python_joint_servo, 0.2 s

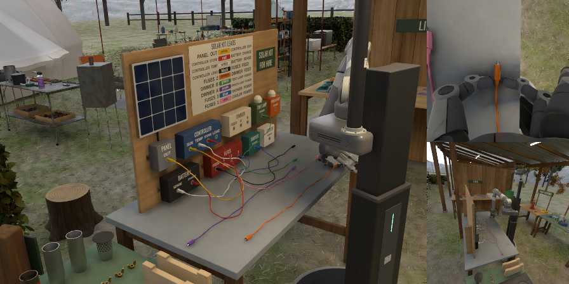R joints 56 66 25 138 65 -67 93, 313 -236 7, 3 -43 -90, -96 -27 10, 20, tips 0 -23 157, 30 125 157, 0 21 160, -30 125 157. Torso joints 896. Base. Camera -923 1365 851, 78 -53 -33, -57 -82 -4
arm.servo_j([0.985, 1.153, 0.438, 2.411, 1.131, -1.168, 1.619])
arm.gripper.move(0.020)
arm.move_thumb(0.000, -0.023, 0.157)
arm.move_index(0.030, 0.125, 0.157)
arm.move_middle(0.000, 0.021, 0.160)
arm.move_ring(-0.030, 0.125, 0.157)
torso.move(0.896)
base.move(0.000, 0.000, 0.000)

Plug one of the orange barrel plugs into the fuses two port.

arm.servo_j([0.985, 1.154, 0.437, 2.409, 1.133, -1.167, 1.618])
arm.gripper.move(0.011)
arm.move_thumb(0.000, -0.019, 0.158)
arm.move_middle(0.000, 0.016, 0.160)
arm.move_ring(-0.030, 0.126, 0.157)
